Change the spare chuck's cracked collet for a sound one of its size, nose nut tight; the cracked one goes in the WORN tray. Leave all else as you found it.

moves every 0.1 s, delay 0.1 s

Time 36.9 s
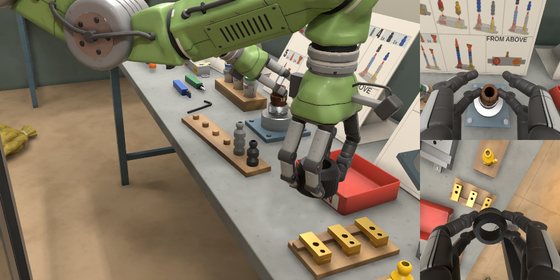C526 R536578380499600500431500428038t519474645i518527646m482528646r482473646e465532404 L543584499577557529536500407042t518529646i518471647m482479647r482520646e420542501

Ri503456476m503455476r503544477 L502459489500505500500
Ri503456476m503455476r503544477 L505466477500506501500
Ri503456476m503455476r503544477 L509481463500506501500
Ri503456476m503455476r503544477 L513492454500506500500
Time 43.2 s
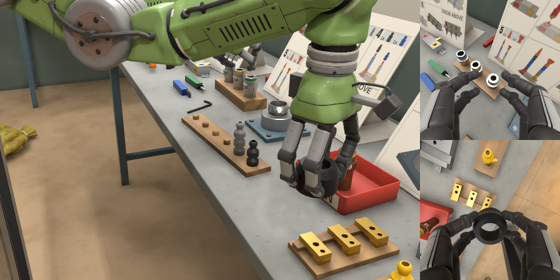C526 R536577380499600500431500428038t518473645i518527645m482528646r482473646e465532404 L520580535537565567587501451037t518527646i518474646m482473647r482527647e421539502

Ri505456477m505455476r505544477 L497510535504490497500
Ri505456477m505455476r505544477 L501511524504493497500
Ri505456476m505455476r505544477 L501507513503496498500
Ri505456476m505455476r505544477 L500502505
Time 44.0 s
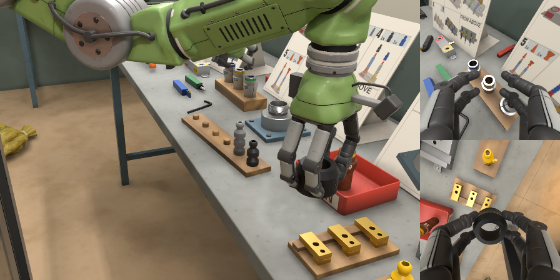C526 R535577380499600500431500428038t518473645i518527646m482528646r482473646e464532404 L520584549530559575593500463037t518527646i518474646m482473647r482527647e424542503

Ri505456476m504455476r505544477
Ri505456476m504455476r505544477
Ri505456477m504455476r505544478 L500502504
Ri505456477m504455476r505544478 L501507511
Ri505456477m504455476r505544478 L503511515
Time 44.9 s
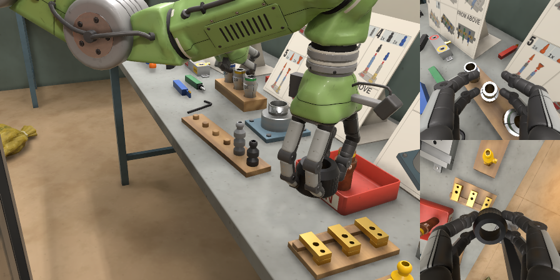C526 R536577380499600500431500428038t518473645i518527645m482528646r482473646e465532404 L522590556530559575593500463037t518527646i518474646m482473647r482527647e427543505

Ri504456477m504455476r505544478
Ri504456477m504455476r505544478
Ri504456476m504455476r505544477
Ri504456476m504455476r505544477
Ri504456477m504455476r505544478 Lm500509501r500491501
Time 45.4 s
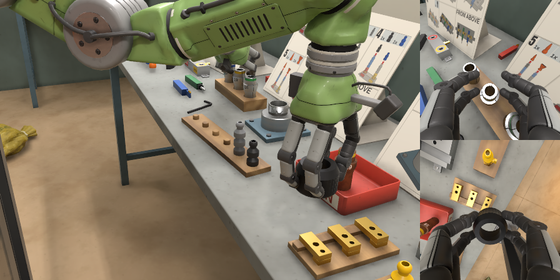C526 R535577380499600500431500428038t518473645i518527646m482528646r482473646e464532404 L523591558530559575593500463037t518527646i518474646m482473647r482527647e428543505

Ri504456477m504455476r505544478 Lm500516497r500484497
Ri504456477m504455476r505544478 Lm500516496r500484496
Ri504456476m504455476r505544477 Lm500518493r500482493
Ri504456476m504455476r505544477 Lm500518493r500482493
Ri504456477m504455476r505544478
Ri504456477m504455476r505544478
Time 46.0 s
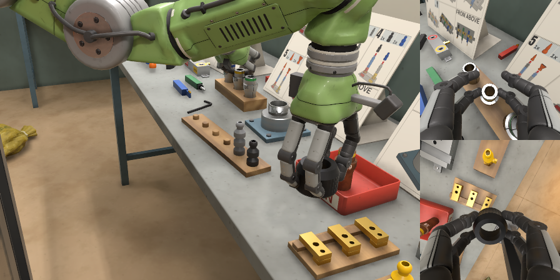C526 R536577380499600500431500428038t518473645i518527646m482528646r482473646e465532404 L523591558530559575593500463037t518527646i518474646m482480647r482520647e428543505

Ri504456477m504455476r505544478
Ri504456477m504455476r505544478
Ri504456477m504455476r505544478
Ri504456477m504455476r505544478
Ri504456477m504455476r505544478
Ri504456477m504455476r504544478
Ri504456477m504455476r504544478 L498495501
Ri504456477m504455476r504544478 L498486501
Ri504456477m504455476r504544478 L499475500
Ri504456477m504455476r504544478 L499467500499502500500
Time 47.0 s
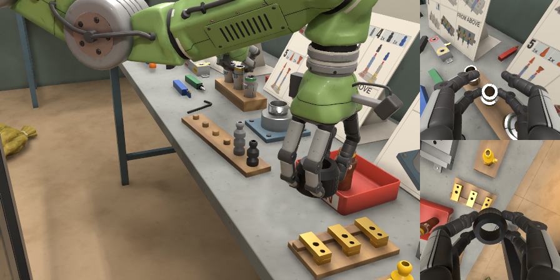C526 R536577380499600500431500428038t518473645i518527646m482528646r482473646e465532404 L523588558530559575593500463037t518527646i518474646m482480647r482520647e427543505

Ri504456477m504455476r504544478 L499459498498506501500
Ri504456477m504455476r504544478 L499453496497512503500
Ri504456477m504455476r504544478 L503459485496516503500
Ri504456477m504455476r504544478 L509475467497517502500
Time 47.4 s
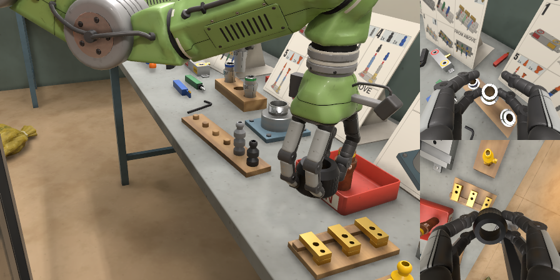C526 R536577380499600500431500428038t518473645i518527646m482528646r482473646e464532404 L523569556538563568587501451037t518527646i518474646m482480647r482520647e424539505

Ri504456477m504455476r504544478 L513489455498517501500
Ri504456477m504455476r504544478 L514496451498518501500
Ri504456477m504455476r504544478 L515498450498518500500
Ri504456477m504455476r504544478 L515499451499518499500
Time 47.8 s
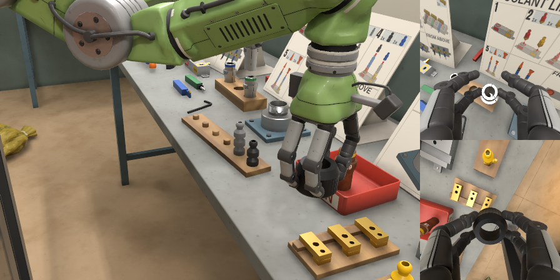C526 R536577380499600500431500428038t518473645i518527646m482528646r482473646e465532404 L530565536553566554571501430037t518527646i518474646m482480647r482520647e421537504

Ri504456477m504455476r504544478 L514500451500518498500
Ri504456477m504455476r504544478 L514499451501518497500
Ri504456477m504455476r504544478 L513502451501518496500
Ri504456477m504455476r504544478 L513506453501517496500
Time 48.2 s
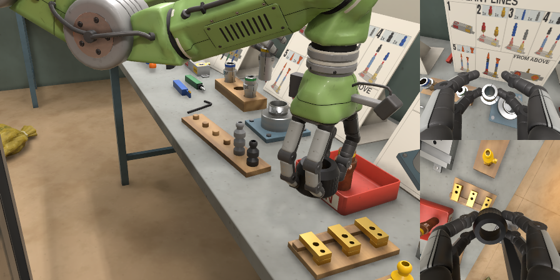C526 R536577380499600500431500428038t518473645i518527646m482528646r482473646e465532404 L538565514567563539550500413037t518527646i518474646m482480647r482520647e420538502

Ri504456477m504455476r504544478 L511512462501513496500
Ri504456477m504455476r504544478 L506518478
Ri504456477m504455476r504544478 L502517490500502499500
Ri504456477m504455476r504544478 L500509497
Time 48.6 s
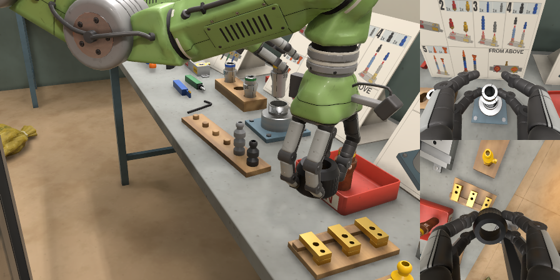C526 R536578380499600500431500428038t518473645i518527646m482528646r482473646e465532404 L543571500574560530537500407037t518527646i518474646m482480647r482520647e421540501

Ri504456477m504455476r504544478
Ri504456477m504455476r504544478
Ri504456477m504455476r504544478
Ri504456477m504455476r504544478
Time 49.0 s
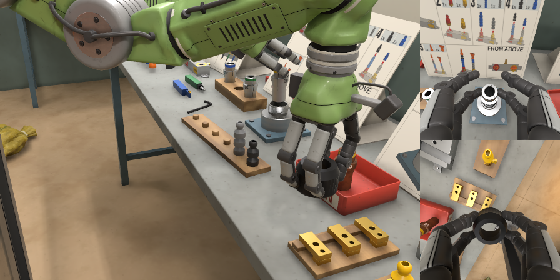C526 R536577380499600500431500428038t518473645i518527646m482528646r482473646e464532404 L543573500575560529536500407037t518527646i518474646m482480647r482520647e421541501

Ri504456477m504455476r504544478
Ri504456477m504455476r504544478 L498502500
Ri504456477m504455476r504544478 L498507500
Ri504456477m504455476r504544478 L498513500
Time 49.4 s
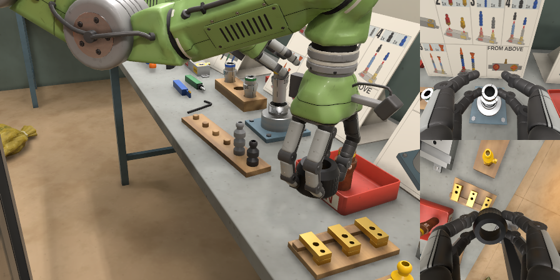C526 R536578380499600500431500428038t518473645i518527646m482528646r482473646e465532404 L543574499575560529536500407037t518527646i518474646m482480647r482520647e421541501

Ri504456477m504455476r504544478 L498517501
Ri504456477m504455476r504544478 L498519501
Ri504456477m504455476r504544478 L498520501
Ri504456477m504455476r504544478 L498518500
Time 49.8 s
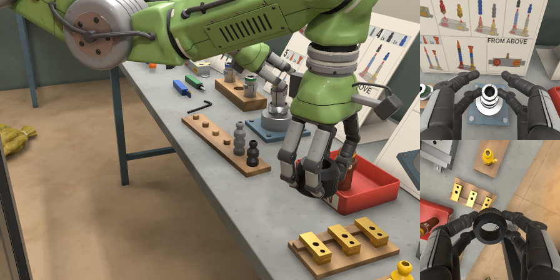C526 R536577380499600500431500428038t518473645i518527646m482528646r482473646e465532404 L543582499574560529537500407037t518527646i518474646m482480647r482520647e421543501

Ri504456477m504455476r504544478 L498514500
Ri504456477m504455476r504544478 L498509500
Ri504456477m504455476r504544478
Ri504456477m504455476r504544478
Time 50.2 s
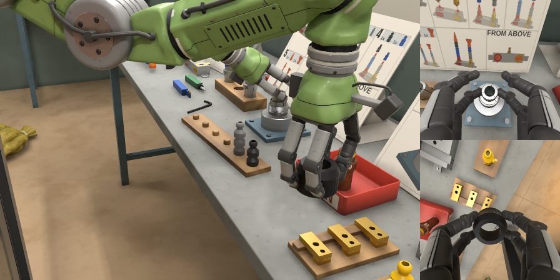C526 R536577380499600500431500428038t518473645i518527646m482528646r482473646e465532404 L543587499575560529537500407037t518527646i518474646m482480647r482520647e421544501

Ri504456477m504455476r504544478
Ri504456477m504455476r504544478
Ri504456477m504455476r504544478 Lm500488500r500512500
Ri504456477m504455476r504544478
Ri504456477m504455476r504544478 Lm500489499r500511499
Ri504456477m504455476r504544478 L499499501m500490500r500510500
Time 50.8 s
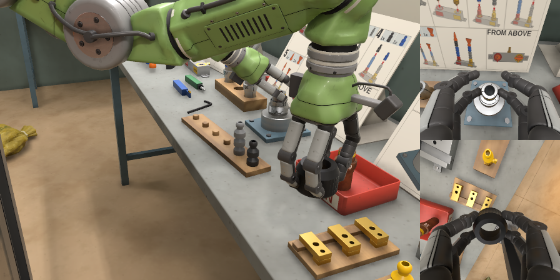C526 R536578380499600500431500428038t518473645i518527646m482528646r482473646e465532404 L543588499575560529536500407037t518527646i518474646m482474647r482526647e421544501

Ri504456477m504455476r504544478 Lm500497500r500503500
Ri504456477m504455476r504544478 Lm500500501r500500501
Ri504456477m504455476r504544478 Lm500503500r500498500
Ri504456477m504455476r504544478
Ri504456477m504455476r504544478
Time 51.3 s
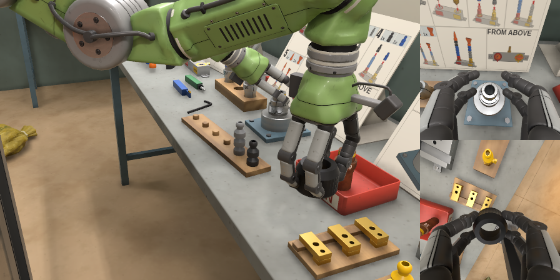C526 R536577380499600500431500428038t518473645i518527646m482528646r482473646e465532404 L543588499575560529536500407037t518527646i518474646m482468647r482532647e421544501

Ri504456477m504455476r504544478
Ri504456477m504455476r504544478
Ri504456477m504455476r504544478
Ri504456477m504455476r504544478
R499498510500499500500i504456477m504455476r504544478 L493495498
R500498525500498500500i504456477m504455476r504544478 L482487495
R501498540500496499500i504456477m504455476r504544478 L475481501500499500500
